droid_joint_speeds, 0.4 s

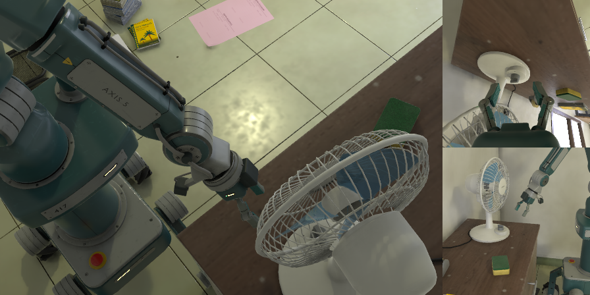R joints -30 16 126 -25 8 7, 454 234 917, 47 20 -86, -68 71 -21, 54. Camera 696 44 1699, -42 25 -88, 66 74 -10

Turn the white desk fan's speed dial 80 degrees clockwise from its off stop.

[0.06, 0.24, -0.05, 0.58, -0.60, -0.12, 0.29]
